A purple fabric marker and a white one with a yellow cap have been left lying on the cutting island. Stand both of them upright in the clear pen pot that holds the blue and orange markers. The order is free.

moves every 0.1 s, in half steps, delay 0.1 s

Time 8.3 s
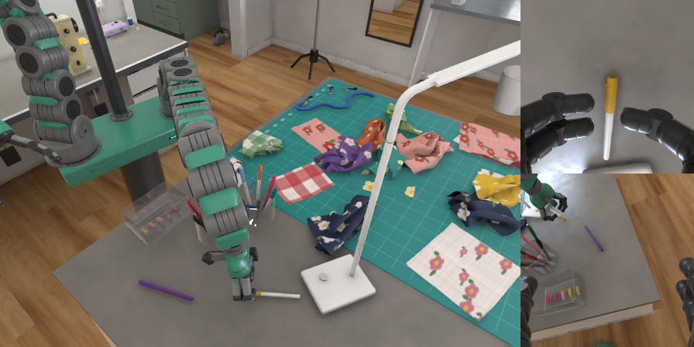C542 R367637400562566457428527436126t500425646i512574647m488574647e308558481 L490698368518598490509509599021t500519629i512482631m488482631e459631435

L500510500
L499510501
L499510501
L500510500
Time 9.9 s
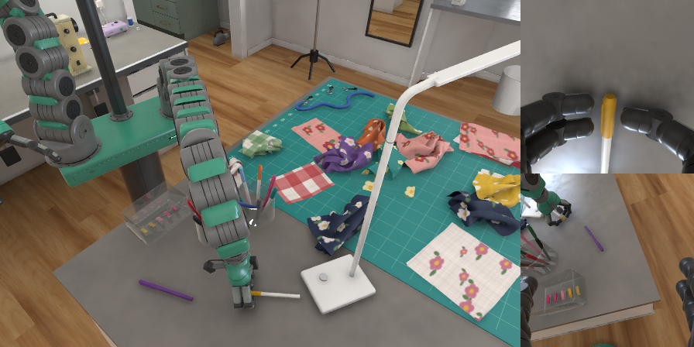C542 R367637400562566457428527436126t500425646i512574647m488574647e308558481 L490707368518598490509508599021t500519629i512482631m488482631e459632435

L500500500
hold
hold
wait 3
Lt500499501i500501500m500501500
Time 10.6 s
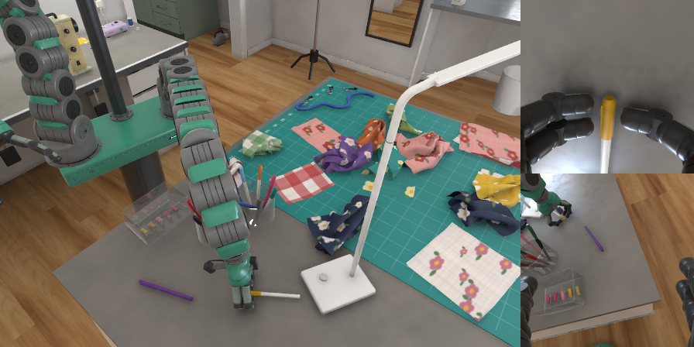C542 R367637400562566457428527436126t500425646i512574647m488574647e308558481 L490707368518598490509508599021t500519629i512481631m488482631e459632435

Lt500495500i500505500m500505500
hold
Li500505500m500505500
Lt500497500i500505500m500505500
Lt500497500i500505500m500505500
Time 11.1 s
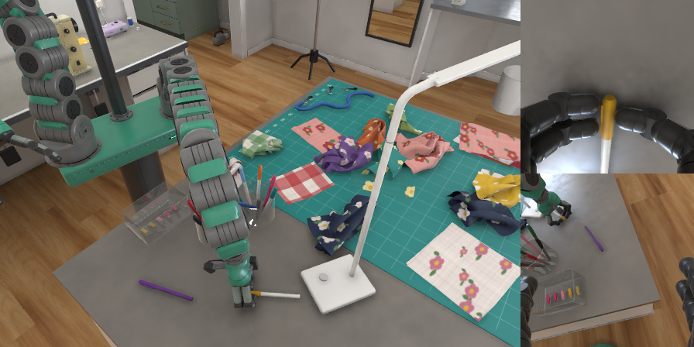C542 R367637400562566457428527436126t500425646i512574647m488574647e308558481 L490707368518598490509508599011t500515629i512486630m488486631e459632435

Lt500497500i500505500m500505500
Lt500499500i500502500m500505500
Lt500500499m500502499
Lt500498498i500502499m500502498
